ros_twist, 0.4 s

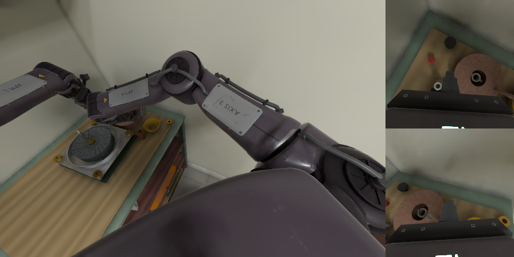R 662 16 948, 67 -32 -67, -42 -91 0, 0. L 745 178 948, 34 -16 -93, -43 -90 0, 0. Base. Head -25 54. Camera 124 -29 1438, 52 -25 -82, -43 -90 0

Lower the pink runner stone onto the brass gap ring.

right_twist: {linear: {x: 0.000, y: 0.003, z: -0.020}, angular: {x: 0.00, y: 0.00, z: 0.00}}
right_gripper: {position: 0.000}
left_twist: {linear: {x: -0.001, y: 0.002, z: -0.067}, angular: {x: 0.02, y: -0.01, z: 0.02}}
left_gripper: {position: 0.000}
cmd_vel: {linear: {x: 0.000, y: 0.000}, angular: {z: 0.000}}
head: {pan: 0.00, tilt: 0.00}
